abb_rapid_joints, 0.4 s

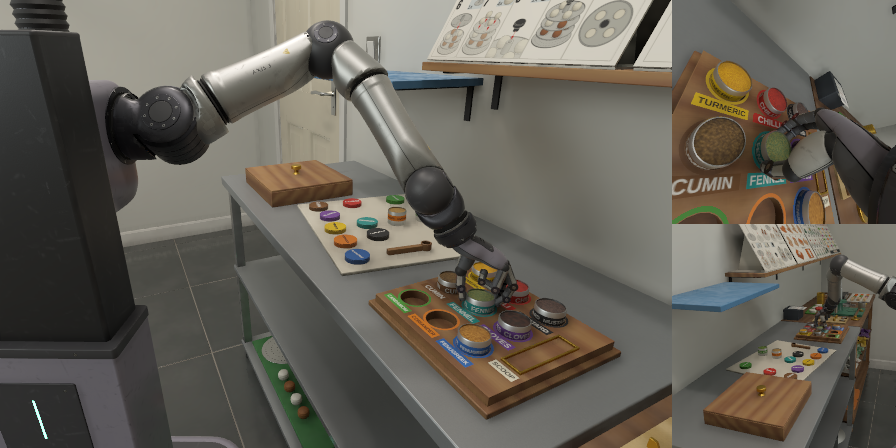R joints 145 55 -94 99 -64 29 89, -21 -657 46, -3 1 -100, -14 -99 0, 40, tips 13 13 105, 20 65 106, 5 66 105, -8 36 47. Torso joints 709. Base. Camera -619 -427 416, 92 1 -38, 1 -100 0
MoveAbsJ [144.8,55.0,-94.1,98.9,-64.1,29.0,88.6], vmax, fine, tool0;
g_MoveTo 40.3;
Set_thumb [12.8,12.8,104.6];
Set_index [19.9,65.4,105.5];
Set_middle [4.7,65.9,105.4];
Set_ring [-8.2,35.7,47.5];
Set_torso [708.8];
Set_base [0.0,0.0,0.0];

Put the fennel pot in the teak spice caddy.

MoveAbsJ [145.3,55.7,-94.8,98.7,-63.5,30.5,88.5], vmax, fine, tool0;
g_MoveTo 41.8;
Set_thumb [12.6,11.5,104.7];
Set_index [19.9,67.4,105.5];
Set_middle [4.7,67.9,105.3];
Set_ring [-8.2,35.0,48.1];
